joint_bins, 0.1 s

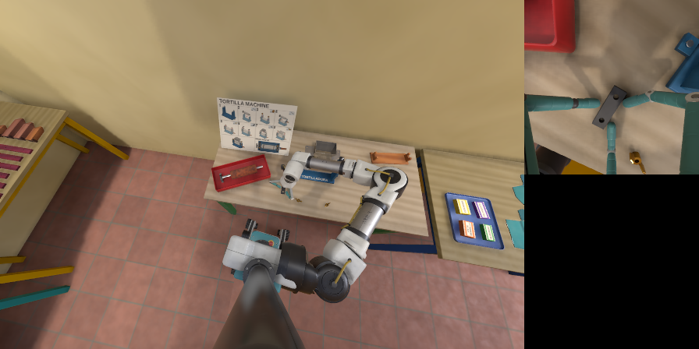R joints 99 28 -118 109 -93 63 -16, 412 -30 -19, 0 3 -100, 11 -99 -3, 43, tips 0 -28 168, 24 14 168, -24 14 168. Torso joints 317. Base. Camera 85 10 1016, 34 11 -93, 28 -96 0

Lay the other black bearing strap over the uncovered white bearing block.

128 128 128 128 128 128 128 58 128 130 128 126 127 128 130 128 128 128 128 128 128
